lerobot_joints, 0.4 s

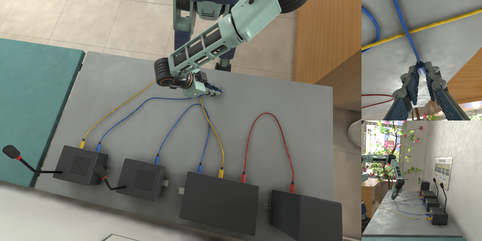R joints -34 82 -54 106 -90 -93 -3, 401 92 36, -26 58 -77, -92 -40 0, 14. Torso joints 415. Base. Camera 750 66 761, -26 -11 -96, -21 98 -6
{"j1.pos": -34.2, "j2.pos": 81.9, "j3.pos": -54.1, "j4.pos": 105.9, "j5.pos": -90.4, "j6.pos": -92.9, "j7.pos": -2.6, "grip.pos": 10, "t1.pos": 415.4, "forward.pos": 0.0, "left.pos": 0.0, "turn_left.pos": 0.0}

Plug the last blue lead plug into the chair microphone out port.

{"j1.pos": -28.9, "j2.pos": 77.8, "j3.pos": -56.5, "j4.pos": 109.0, "j5.pos": -85.9, "j6.pos": -93.7, "j7.pos": 7.7, "grip.pos": 0, "t1.pos": 415.5, "forward.pos": 0.0, "left.pos": 0.0, "turn_left.pos": 0.0}
